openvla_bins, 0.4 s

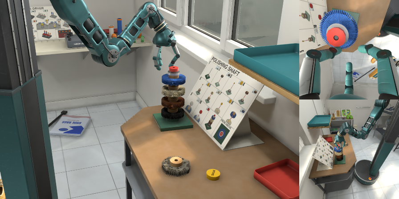R 62 -152 1537, 0 92 40, -99 -5 12, 49, tips 0 -29 151, 29 17 152, -30 17 153. Base. Camera 749, 0 -91 -40

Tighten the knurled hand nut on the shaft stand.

156 134 116 128 128 128 90 128 126 129 128 128 128 128 128 128 128 128 128
